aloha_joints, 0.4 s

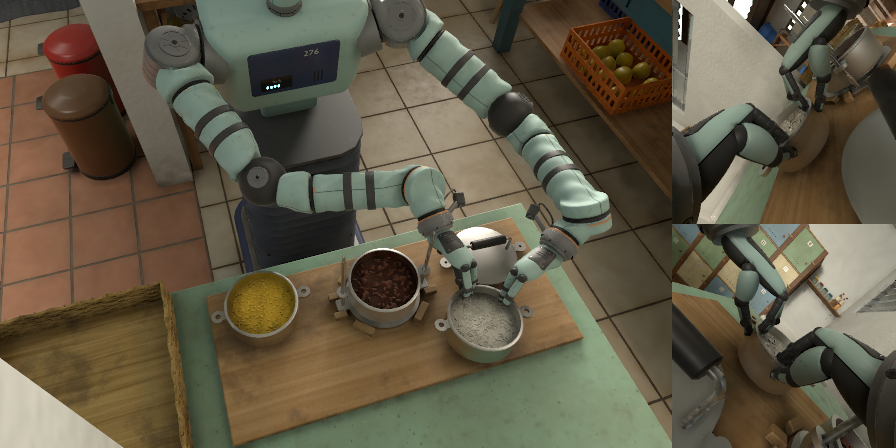R joints 86 -2 -58 61 23 -84 99, 640 180 890, 48 6 -87, 87 10 49, 0, tips 13 34 105, 20 45 106, 4 46 105. L joints 61 49 -22 59 133 -76 -44, 675 244 889, 22 -43 -88, -40 78 -48, 0, tips 12 -33 104, 15 -43 105, 3 -44 105. Torso joints 166. Base. Camera 1018 -171 1752, -55 16 -82, 28 96 0
[1.064, 0.851, -0.376, 1.029, 2.325, -1.327, -0.767, 0.00, 0.012, -0.033, 0.104, 0.015, -0.043, 0.105, 0.003, -0.044, 0.105, 1.498, -0.029, -1.014, 1.062, 0.398, -1.473, 1.726, 0.00, 0.013, 0.034, 0.105, 0.020, 0.045, 0.106, 0.004, 0.046, 0.105, 0.166, 0.000, 0.000, 0.000]

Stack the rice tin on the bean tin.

[1.120, 0.908, -0.384, 1.090, 2.335, -1.346, -0.649, 0.00, 0.015, -0.052, 0.096, 0.016, -0.029, 0.099, 0.004, -0.037, 0.102, 1.559, 0.006, -0.955, 1.136, 0.495, -1.558, 1.682, 0.01, 0.015, 0.056, 0.095, 0.016, 0.029, 0.098, 0.004, 0.039, 0.102, 0.167, 0.000, 0.000, 0.000]
